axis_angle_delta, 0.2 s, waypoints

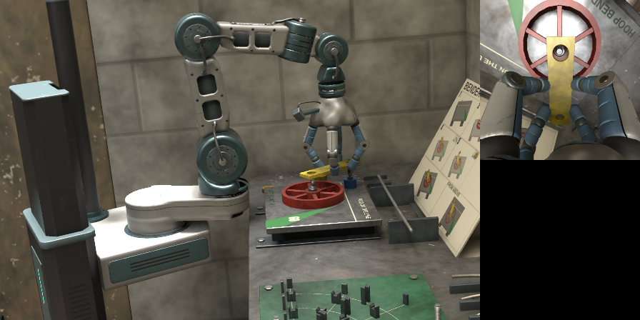R 440 -182 114, 1 0 -100, 61 79 1, 48, tips 0 -33 156, 35 0 157, 0 34 157, -34 0 156. Base. Camera -379 -1489 572, 39 88 -27, 90 -43 -9

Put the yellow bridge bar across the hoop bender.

position: -0.1 -0.1 -0.4; rotation: -0.22 0.75 0.62 0.8; gripper: 3.3; thumb: 0.0 2.7 -1.4; index: -4.1 0.0 -2.4; middle: 0.1 -4.2 -2.5; ring: 3.9 0.0 -2.3
base: 0.0 0.0 0.0
